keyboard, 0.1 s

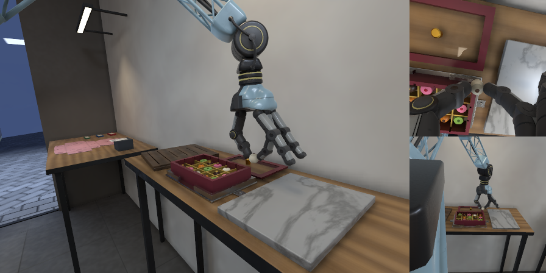R 125 147 529, 3 100 -2, 69 -4 -73, 18, tips 0 -23 176, 30 109 169, 0 19 178, -30 109 169. Camera 232, -1 18 98, 100 6 0

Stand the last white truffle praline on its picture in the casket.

> a20 w10 q10 x15
